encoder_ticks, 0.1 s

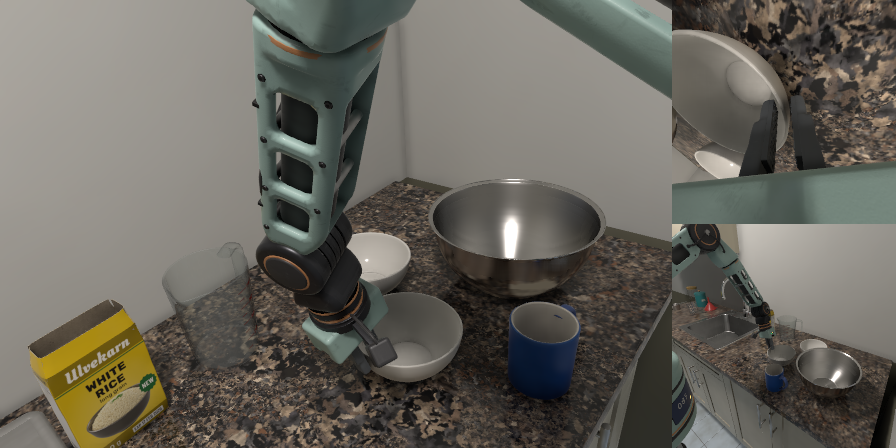R joints -47 52 -12 101 -20 28 18, 507 288 49, 21 -24 -95, -61 73 -31, 13. Torso joints 305. Camera 32 294 520, 88 3 -48, -3 -99 -12
1508,2641,1914,3203,1822,2365,2253,13,305

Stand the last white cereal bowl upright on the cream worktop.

1497,2559,1918,3235,1825,2416,2243,13,305
